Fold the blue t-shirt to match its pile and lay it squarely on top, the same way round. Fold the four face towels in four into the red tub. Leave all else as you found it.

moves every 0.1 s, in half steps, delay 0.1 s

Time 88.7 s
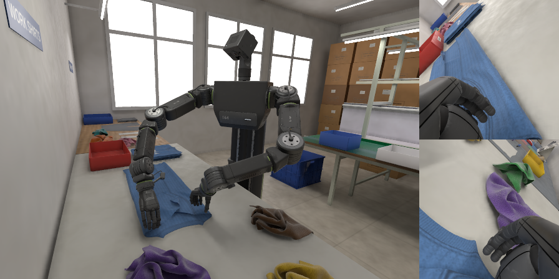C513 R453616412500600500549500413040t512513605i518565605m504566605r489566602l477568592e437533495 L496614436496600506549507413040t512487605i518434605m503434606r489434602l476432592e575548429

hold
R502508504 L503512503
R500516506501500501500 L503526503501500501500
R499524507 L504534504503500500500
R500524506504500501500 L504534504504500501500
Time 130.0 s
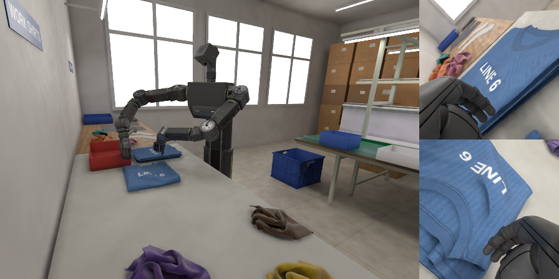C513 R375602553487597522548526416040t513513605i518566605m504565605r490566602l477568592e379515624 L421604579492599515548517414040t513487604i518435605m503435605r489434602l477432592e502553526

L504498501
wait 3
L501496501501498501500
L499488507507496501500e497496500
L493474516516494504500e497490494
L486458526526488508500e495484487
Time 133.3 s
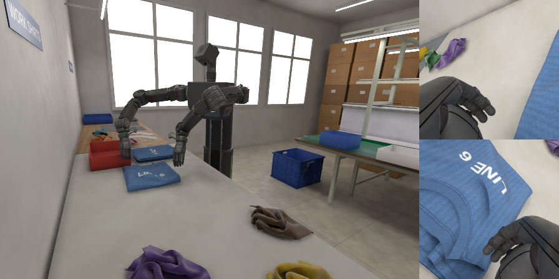C513 R375602553487597522548526416040t513513605i518566605m504565605r490566602l477568592e379515624 L458598514500600500510500600040t513487604i518435605m503435605r489434602l477432592e507508500

hold
R519494468499502499500i500499500 L501506499500492500500l500501500
R535488437496502499500t500501500r500499500l500499500 L500514494501484501500t500499500
R549486408494502497500 L500520492503478500500i500501500m500501500e490516507
R554486400494502497500 L500522489504476501500m501500500r500501500l500501500e489516509
R556488398494502497500i500499500m500499500r500499500 L501522490503476500500t500494500i500503500m500501500e489514509
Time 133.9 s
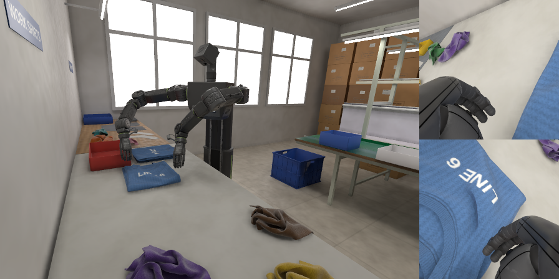C513 R381601541489597520547523415039t513514605i518565605m504565605r490566602l476567592e378518616 L458601513500600502500498600039t513486604i518435605m503435605r489435602l477433592e506510501

R556490401494502497500t500501500r500499500l500499500 L500522492501476501500t500499500i500499500e493522507
R556496401491502497500 L500522492501476501500t500495500i500502500m500502500e493522507
R557502400491502497500i500499500r500499500 L500522492503476503500t500501500i500501500m500501500r500501500l500501500e493522507
R556508398491502497500m500499500 L501520490504476501500t500501500i500501500e493520507
R556514398494502497500t500501500r500499500l500499500 L501520490504476501500m500501500e493520507
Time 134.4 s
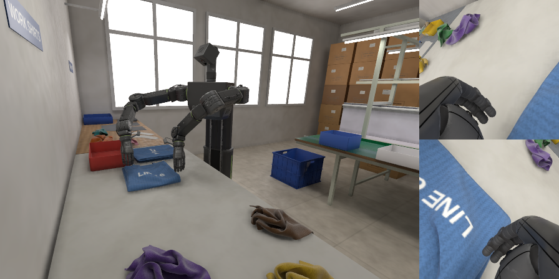C513 R392601520491598516546518413037t513515605i518564605m504564605r490564602l476566592e379522599 L458605511499600504483496598034t513483604i518437605m504436605r489436602l476434592e505514502

R554518400494502497500i500499500 L501522490503474500500
R556524401494502497500t500501500r500499500 L501522490501476501500t500499500m499500500r500501500l500501500
R556528401491502497500m500499500 L501522490501476501500t500499500i500501500m500501500
R556534401491502497500m499500500r500499500l501499500e550534407 L501522490503476503500i500499500m500499500
R557538400491504497500t500501500i500499500m500499500 L501520490504476501500t500495499i500502500m500501500
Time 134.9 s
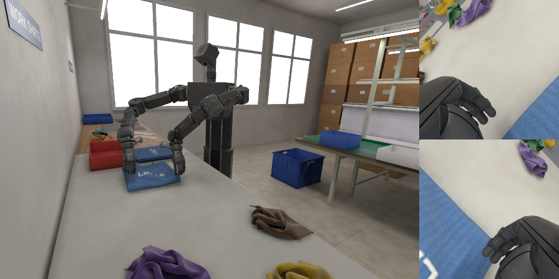C513 R403606499494599513546514412035t513515605i518563605m503563605r490563602l477565592e387529581 L457610509497600505466494594034t513484604i518437605m503437605r489437602l476435592e504519503

R553536404 L500520492504476501500t500499500i500501500
R540526433494502500500 L501514493t500501500e492512509
R523514464 L503508497500490500500e494506506
R510504490497500500500
hold
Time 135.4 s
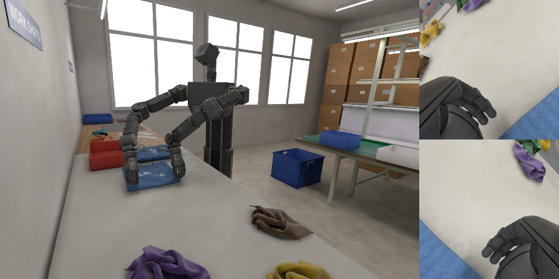C513 R410611486495599510545511411034t513516605i518562605m504562605r490563602l477565592e395534569 L457613508497600506455493589033t513484604i518438605m503438605r489437602l476435592e503521505

hold
hold
hold
R501518501 L503514503
R500536503 L502530504e503532508
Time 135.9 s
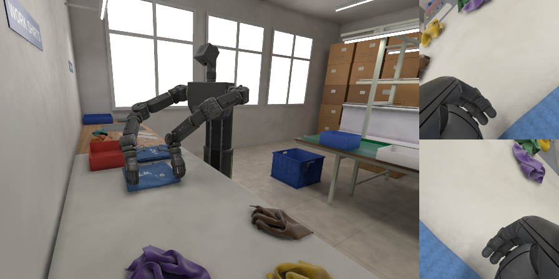C513 R410612486495599509545511411034t513516605i518562605m504562605r490563602l477565592e395534569 L457613508497600506455493589033t513484604i518438605m503438605r489437602l476435592e503522505

R502546504 L502538504e503542511
R503544503 L502538504e506542511
R501534501 L503530503e504534510
R503526503 L503526503e506528508
R503518503 L504518501
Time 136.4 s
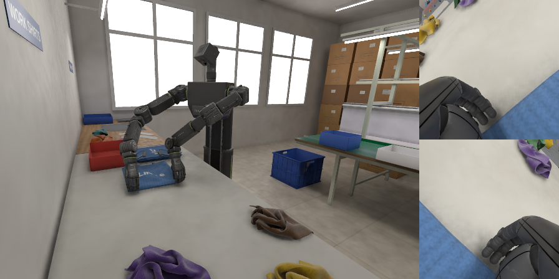C513 R409620486495599510545511411034t513516605i518562605m504562605r490563602l477565592e399539567 L457620508497600507455493589033t513484604i518438605m503438605r489437602l476435592e504529507

R503512503 L503514500
hold
R501504501t500502500i500498500m500497500r500497500l500497500 Lt500498500i500502500m500502500r500503500l501501500
R502504504t501505499i500497500m500499500r500494500l500494500 L501504501t500497500i500501500m500501500r500506500l501506500
Rt500502500m500498500r500498500l500498500 L500504503t501491499i500504500m500502500
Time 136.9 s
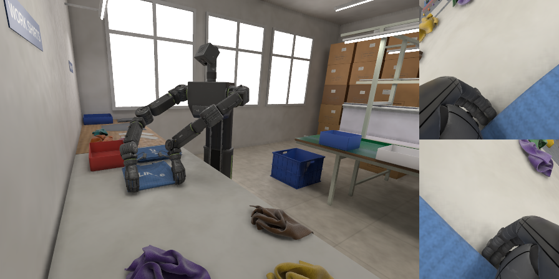C513 R409622486495599510545511411031t512517605i517560605m504561605r490560602l477562592e401540567 L457622508496600507455492589032t512483604i518439605m503439605r489439602l477436592e504531507

R500502506t500503500r500495500l500495500 L500504506t500496500m500504500l500502500
R499502507t501510498i500495499m500497499r500496500l500496500 L500504506t500496500i500504500m500505500r500503500l500504500
R499502507t502518496i500491498m500495499 L500504506t500502500i500504500m500505500
R499502507t502521494i500489497m500494498r500497500l500497500 L500502506t500496500i500502500m500501500r500504500l500505500
R499502507m500495499r500497500l500498500 L500502506t501488497i500506498m500502499r500504500l500504500
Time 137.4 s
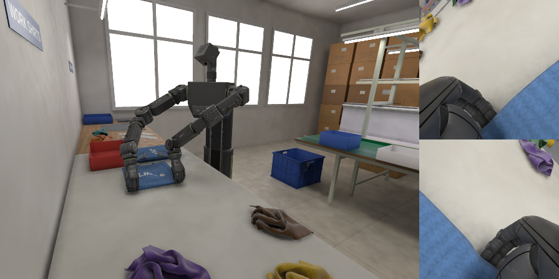C513 R409622487495599510545511411012t513530602i518553604m504556604r490555602l477556592e400540568 L456622509496600507455492589023t513479604i518444605m503444605r489445602l477444592e504531508

R499502507t502514495i500492498m500495499r500496500l500497500 L500502506t502480495i500510497m500504498
R500500508t501510497l500497500 L500502506t502481494r500503500l500502500
R500500508i500492498m500496499r500496500 L500502506i500508498m500504499l500502500
R500500508t500509497l500498500 L500502506t501489496i499507498m500503499r500503500l500503500
R499502507t500510497i499492498m500496500r500496500l500497500 L500500506t501490497i499508498m500504500e492496506
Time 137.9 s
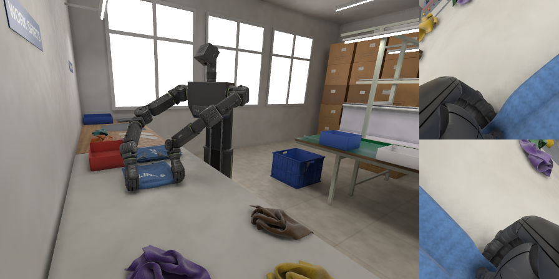C513 R408622488495599509545510411005t514534601i518551604m504553604r490552603l477553592e399540569 L456622510497600506455493589007t514467601i518448604m503447604r489449602l477447592e503531508

R499502507 L500500506
R500502508 L500500506t501489496i500509497m501504499r500502500l500502500
Rt500511496i500490497m500495499r500497499l500498500 Li500510497m501505499r500503500l500502500
Rr500497499 Lt501489496
Rr500497499
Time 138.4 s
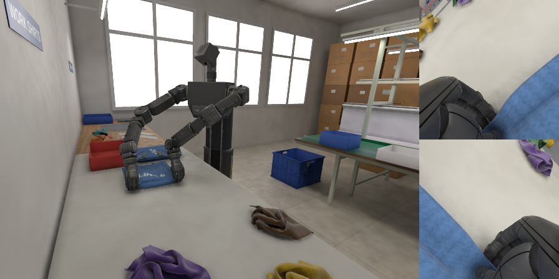C513 R408622489495599509545510411003t515535602i517551605m503551604r489549602l477549592e398539570 L456622511497600506455493589006t514467602i518449605m504449605r489451603l477450592e502530509

Rt500511495i500489497r500497500l500498500 Lt501488495i499510497m500505498r501502499l500501500
Rt500512495m500495499 Lt501487495i499511497r501502499l500502500
Rr500497500 Lm500505498
Ri499489496m500495498l500499500 Lr500502500
Rt500513494i499488496r500497499l500499500 Lt501486495i500511496m500506498r500503500
Rm501495498
Li499512496l500501500
Rt500514494 Li499512496
Rr501497499l500499500 Lt501485494m500506498r500502499
Rm500495498 Ll500501500
R502496504 L501496501i499513496r500503499
R502488504500502500500 L500488503e493486499
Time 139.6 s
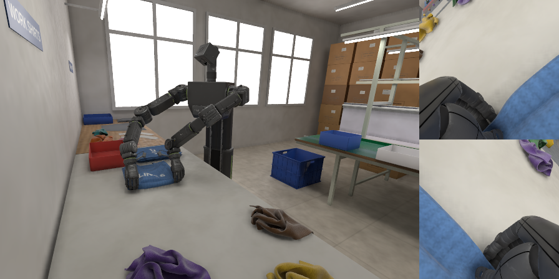C513 R408621489495599509545510411002t515535602i517550605m504549605r489546602l477546592e398539570 L456622511497600506455493589005t514467603i518449605m503450605r489454603l477454592e502530509

R500478506 L501478501500502500500m501506498l500501500e496476493
R499470507497504500500r500498500 L501472501500504500500t501484493i500513495e494470492
R499466510497506500500 L503466500500506500500r500502500l500501500e500470489
R499462513499508499500 L504464498499508499500m500506497e498468490
R499460516500510500500 L506460497499510499500e500464489
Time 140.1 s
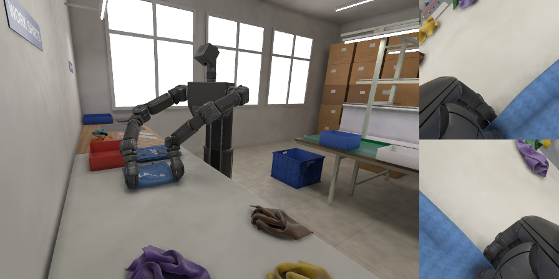C513 R407617490496600508542509410002t515535602i517550605m504549605r489545603l477546592e394536573 L455617511497600506458493590004t514467603i518451606m504451605r489455603l477455592e502525507

R498458517500512500500 L507460496499512499500
R499456518499514499500 L506456494500514500500
R498454520499516499500 L505454491500516500500
R496452521499516499500e474466525 L505452491500516500500
R498448523499518499500 L507450490499518499500
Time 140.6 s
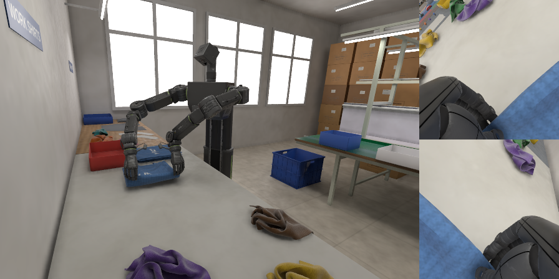C513 R406608494497600508533508406002t514535602i517550605m504549605r489545603l477546592e388530578 L456608510498600506467494594004t514467603i518451606m503452605r489456603l477455592e503517504

R498446523497520500500 L507448490497520500500
R498446526497522500500 L505446489497522500500
R496444527497522500500 L505446489497522500500
R498444528499522499500 L504444487499522499500
R498442528499524499500 L503442486499524499500m500505498
